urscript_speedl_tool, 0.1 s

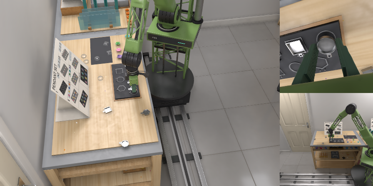R -74 1308 1184, 0 100 0, 13 0 -99, 38. Base. Camera 1359, -2 75 66, 100 3 0

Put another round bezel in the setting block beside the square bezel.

speedl(in_tool([-0.002, -0.004, 0.075, 0.00, 0.00, -0.08]), a=5)
rq_move(166)
set_base([0.000, 0.000, 0.00])
